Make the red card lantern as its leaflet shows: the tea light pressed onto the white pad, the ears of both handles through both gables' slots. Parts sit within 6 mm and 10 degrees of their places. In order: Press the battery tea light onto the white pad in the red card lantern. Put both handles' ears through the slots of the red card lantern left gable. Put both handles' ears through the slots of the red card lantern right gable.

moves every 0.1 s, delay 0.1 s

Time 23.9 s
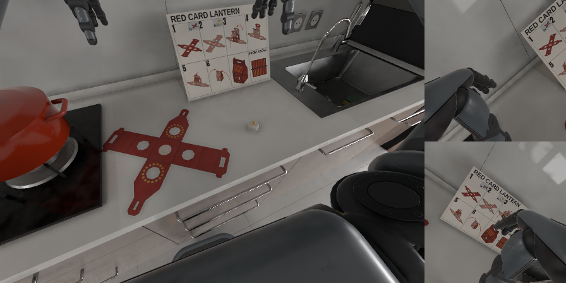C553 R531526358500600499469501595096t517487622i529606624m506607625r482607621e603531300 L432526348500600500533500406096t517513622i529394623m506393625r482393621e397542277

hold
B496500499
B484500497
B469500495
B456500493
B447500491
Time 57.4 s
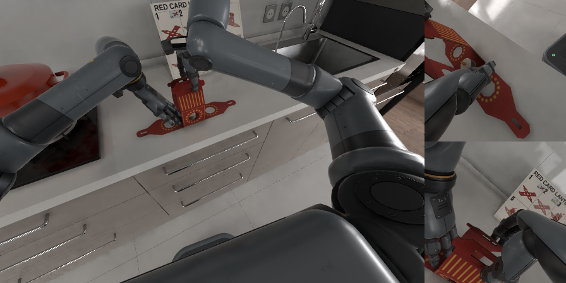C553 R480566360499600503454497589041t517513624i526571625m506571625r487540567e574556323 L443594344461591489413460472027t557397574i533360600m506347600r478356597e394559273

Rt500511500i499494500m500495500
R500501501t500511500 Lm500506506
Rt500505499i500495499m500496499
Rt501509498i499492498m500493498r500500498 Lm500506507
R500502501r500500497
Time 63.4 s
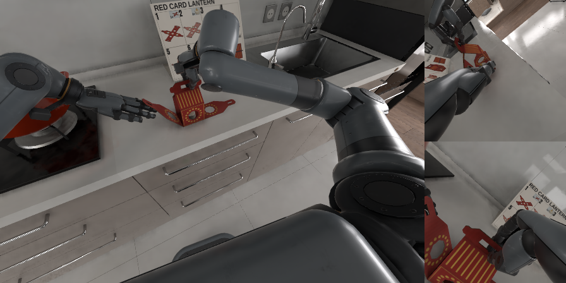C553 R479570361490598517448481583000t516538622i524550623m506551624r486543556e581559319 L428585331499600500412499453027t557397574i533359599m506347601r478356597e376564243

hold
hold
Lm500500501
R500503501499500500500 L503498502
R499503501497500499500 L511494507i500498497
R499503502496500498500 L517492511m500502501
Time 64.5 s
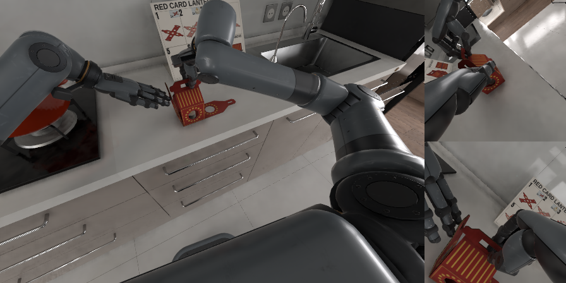C553 R479569362493599511448487584000t516537622i524550623m506551624r486543556e578558321 L440580338500600500412500453027t557397574i533360600m506347602r478356597e380561254

L509500504
L505500503m500499499
R499503500 L500501500m500497497
L492502496
L484501492
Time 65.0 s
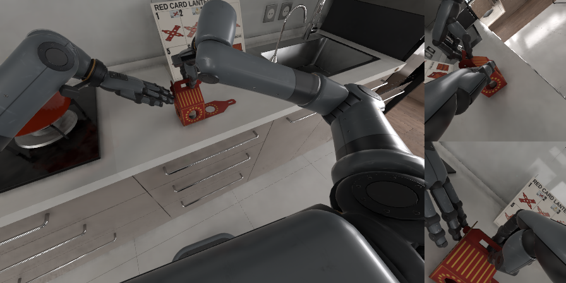C553 R479569362493599511448487584000t516537622i524550623m506551624r486543556e578558321 L442579339500600500412500453026t557397574i533360600m506348603r478356597e382562256

L475500488
L478500489m500500501
L489500494
Lm500501501
Lm500500499
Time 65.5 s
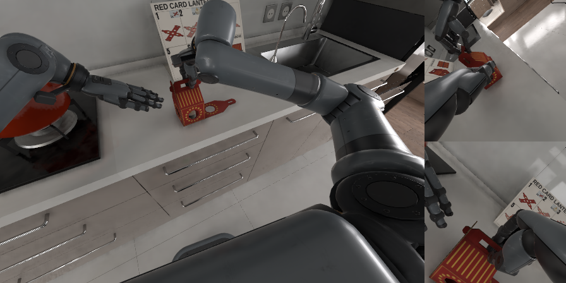C553 R479569362493599511448487584000t516537622i524550623m506551624r486543556e578558321 L433579335500600500412500453027t557397574i533360600m506346601r478356597e378561249

Lm500500499
R500500499500497500500i499487495 L500501501m500500499
R502496499500493500500 L500502501m500500501
R505491499499489500500 L501503501
R506487498499486500500 L502504502
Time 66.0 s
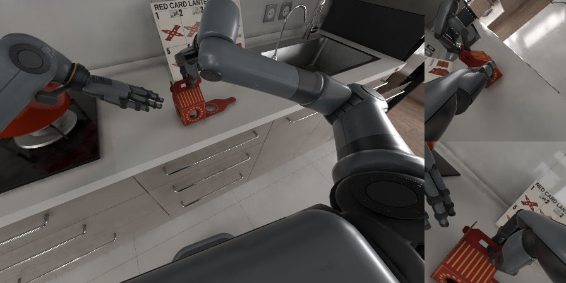C553 R479568361492599511442487581000t516537622i524550624m506551624r486543556e580558320 L433580335500600500412500453028t557397574i533360600m506346601r478356597e378561249

R506486497500484500500 L502504503500501500500m500500499
R506487497500483501500 L502505503m500499498
R506487497500483501500 L502506503500501500500
R506488497500482500500 L502506504500501500500m500499498
R506488496500482500500 L501505504500501500500
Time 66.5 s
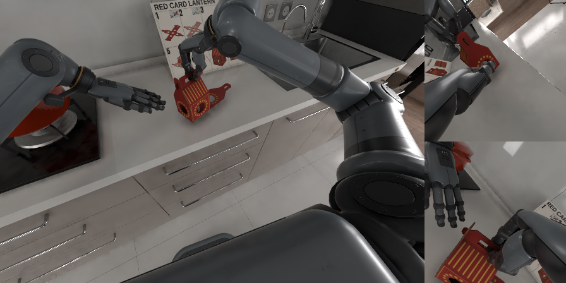C553 R482561359489599508421487559000t516537622i524550624m506551624r486543556e585556318 L434583336500600500411500455026t557397574i533360600m506348603r478356597e379563250

R506489496499482500500e504495498 L501505504500501500500
R506489496499482500500e501494500 L502505505500502500500
R506489496500482500500 L501505505
R505490495500482500500 L500505507500502500500
R505490495500481500500 L499504510501502500500
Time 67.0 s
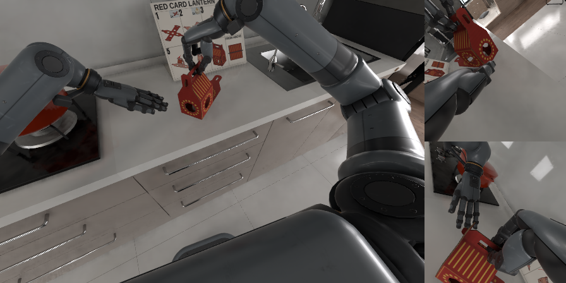C553 R486555357487599503405487529000t516537622i524550624m506551624r486543556e586553317 L435586339500600500410500457026t557397574i533360600m506350605r478356597e381564253

R505492495500481500500 L498505512500503500500
R505493496500482500500 L497505514500503500500
R505495496500482499500 L496504516500503500500
R505496495499482499500 L496504517500503500500
R505496495499482500500 L496504517501503500500
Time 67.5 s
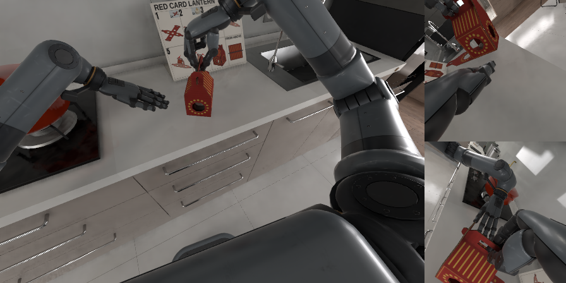C553 R488552355487599499401487495000t516537622i524550624m506551624r486543556e582554319 L433588347500600499407500462026t557397574i533359599m506350605r478356597e384564259

R506496494500481500500 L497505515501503501500
R506496494500482500500 L499504513
R505496494500482499500 L500503512500502500500
R505497495500482499500 L502503513500503500500
R505498494500481500500 L505505515
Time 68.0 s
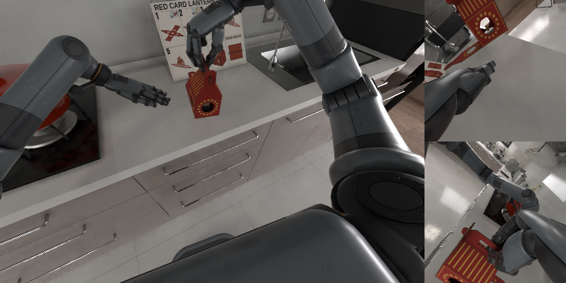C553 R492549352488599495409487462000t516537622i524550624m506551624r486543556e577554322 L432590354500600500406500467026t557397574i533359599m506350605r478356597e389564266

R505497494500482500500 L507505516501502500500
R505497495500484499500e490492505 L509504516501502500500
R504498496500486499500e495489503 L509503514500502501500
R503499496500489500500e498488502 L508503511500502501500
R502499497499493500500e499493501 L505501507
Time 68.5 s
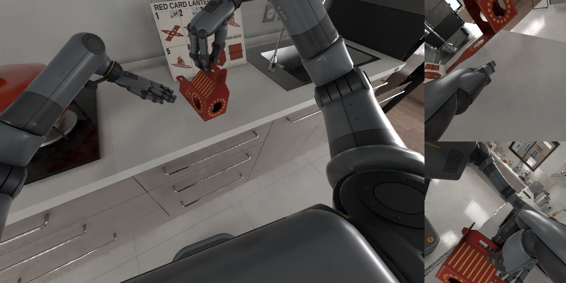C553 R494548349491599492424487436000t516537622i524550624m506551624r486543556e572551325 L436593363500600499404499471026t557397574i533359599m506350605r478356597e396562274

hold
L500500500
hold
hold
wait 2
R500500499
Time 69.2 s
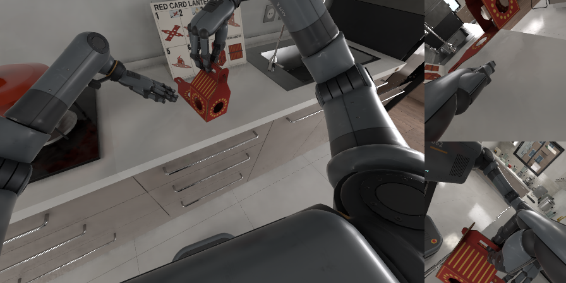C553 R495548348491599490427487433000t516537622i524550624m506551624r486543556e571549325 L437593364499600500404499471026t557397574i533359599m506350605r478356597e398562275

hold
R500499499
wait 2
L508495510501500503500
R500500500 L516491519502500506500
Rt503524489i499487493m500484489 L519488521502501506500
R499502501500500499500 L517487518
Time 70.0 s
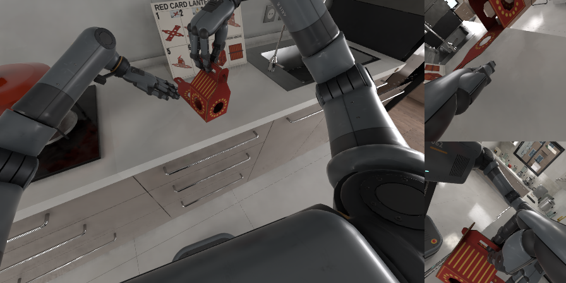C553 R495548348491599490427487433000t516537622i524550624m506551624r486543556e572549325 L441591368495600501404496471026t557397574i533359599m506350605r478356597e402559279

R493506503499501495500e493493503 L512485512500501498500
R488511507498501492500e490488504 L507484507499501494500
R488515510499501494500e489492504 L506486506499502494500
R491519511500502497500t502525489m500486491e493503502 L508489506499504497500
R496523513500503499500e498508500 L510492506500506499500
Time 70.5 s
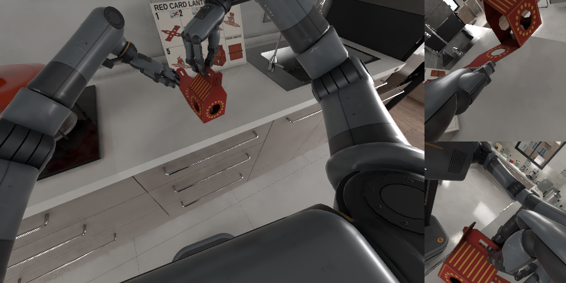C553 R491553351499599489425492434000t517537622i524550624m506550623r486543556e568546326 L447584375499600500403499474026t557397574i533359599m506350605r478356597e411553286

R498524514500503501500 L511494504500507500500
R497524514500503501500 L511498501500508500500
R495521513500503500500 L512501499500507500500i500497496
R496517509 L511503496500505500500
R498513506500502500500 L511502493500504501500i500497495
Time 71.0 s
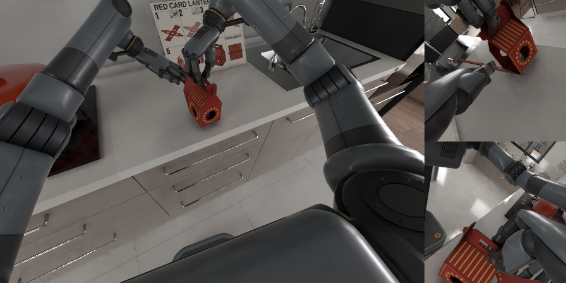C553 R489565358499599488422492438000t517537622i524550624m506550623r486543556e565550326 L452582376500600500401500487026t557397574i533359599m506350605r478356597e420548290

R499508503501501500500 L510501488i500497495
R500503500 L510499486i500497494
R500501499 L507499488500500499500i500497494e485507492
L503499492i501496493
L497500498500499499500
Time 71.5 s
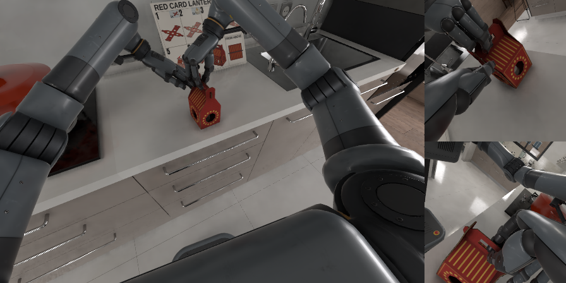C553 R488569360499599489421492439000t517537622i524550624m506550623r486543556e565552327 L458582371499600500400499490027t557397574i533358598m506350605r478356597e415552288

L491500502500498500500i500498495
L478500506500496500500i500499498
L470499508500495500500i500501501
L479500505500496500500i500501502
L493500502
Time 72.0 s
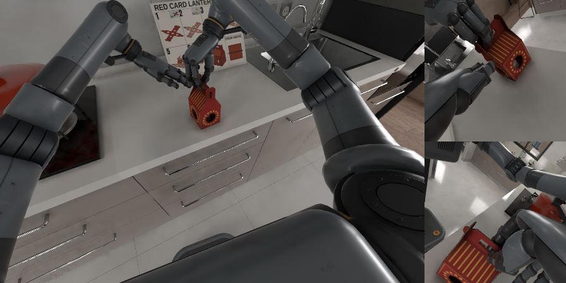C553 R488569360499599489421492439000t517537622i524550624m506550623r486543556e565552326 L449582372500600500401500485028t557397574i534356595m506350605r478356597e412552287

hold
hold
Rt501519493i499490496m500489494 L498496493500498500500
R499500500t500507498i500496499m500496498 L495492486500495500500
Rt500499500i500501500m500501500 L492490480500493499500
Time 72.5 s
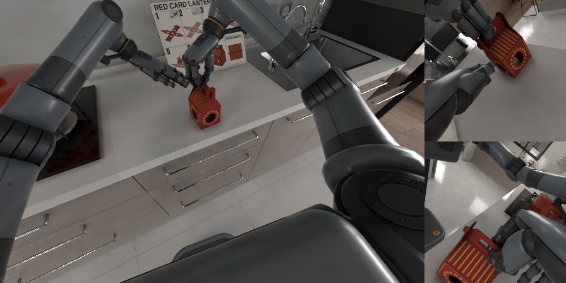C553 R488569360499599489421492439000t517537622i524550624m506550623r486543556e565552326 L447582371500600500402500482027t557397574i533357596m506350605r478356597e410552285

R500501500t500499500 L491488476499492499500
Rt500499499i500502499m500502499 L489485472499491500500
Rt500498500i500502500m500502500 L489484470499490500500
Rt500494500i501508500m500508500r500499502 L488483469500490499500e470500472
R500499500t500487501i502517501m500515501r500499505 L487483469500490499500
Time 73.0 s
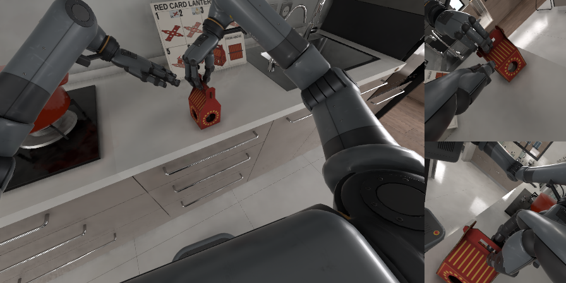C553 R488569360499599489421492439002t517534622i524553624m506553623r486543556e565552326 L442574358499600500406500466027t557397574i533357596m506350605r478356597e394556273

R500491499t500484501i502521500m500518501r500497506 L488483469499490500500
R500482499t500482501i502520500m500519501r500498506 L489484471499490500500
R500475500i501513500m500515500r500499505 L490486474499491500500
R502471499t500494500m500509500r500500504 L490487477499492500500
R510473499t500499500 L493490482499494499500
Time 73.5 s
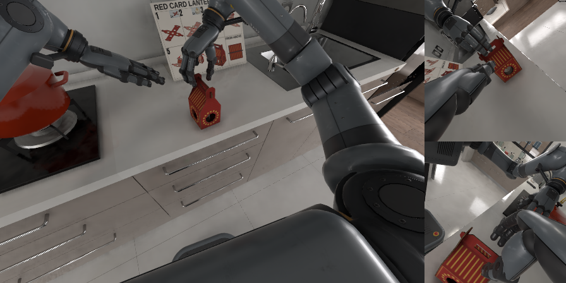C553 R488562360499599489421492439047t517514624i526578624m506577624r487540564e564549327 L436565342499600501414500449027t557397574i533357596m506349605r478356597e382555258

R522476499e513485497 L495493487499496499500
R536479499e525480493 L498496494
R546481499e531483489
R543484498e526492489 L501500500
R534488499499500500500e519494491
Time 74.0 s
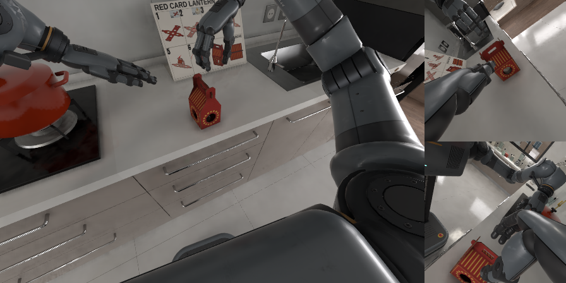C553 R502550359499599489421493439051t517513624i527580624m506581624r487540566e573541324 L434562336500600500417500443027t557397574i533357596m506349605r478356597e379554253

R519494499e510498495
Re503498499
R500501500
hold
hold
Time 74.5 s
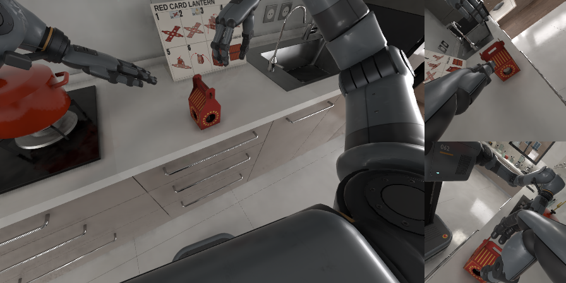C553 R512547359499599488421492439051t517513624i527580624m506581624r487540566e578540322 L434563336500600500417500444027t557397574i533357596m506349605r478356597e379554253

hold
L500499500
hold
L500499500
hold
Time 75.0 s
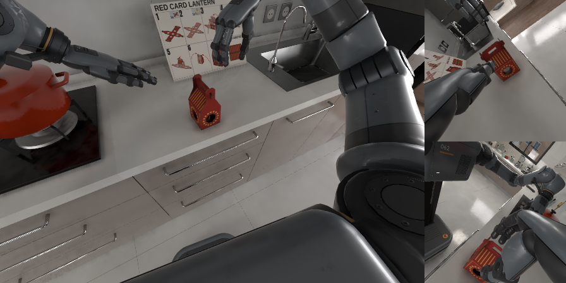C553 R512547359499599488421492439051t517513624i527580624m506581624r487540566e578540322 L434563336500600500417500444027t557397574i533357596m506349605r478356597e379554253

hold
hold
hold
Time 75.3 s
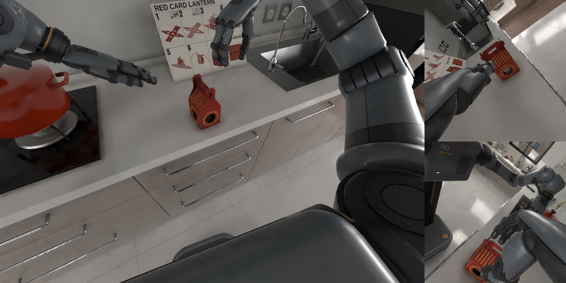C553 R512547359499599488421492439051t517513624i527580624m506581624r487540566e578540322 L434563336500600500417500444027t557397574i533357596m506349605r478356597e379554253

hold
hold
hold
hold
hold
hold
hold
hold
hold
hold
hold
hold
hold
hold
hold
hold
hold
hold
hold
hold
hold
hold
hold
hold
hold
hold
hold
hold
hold
hold
hold
hold
hold
hold
hold
hold
hold
hold
hold
hold
hold
hold
hold
hold
hold
Lm500497497
hold
hold
Lm500499498
Lm500500499
Lm500501501
Lm500501501
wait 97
done
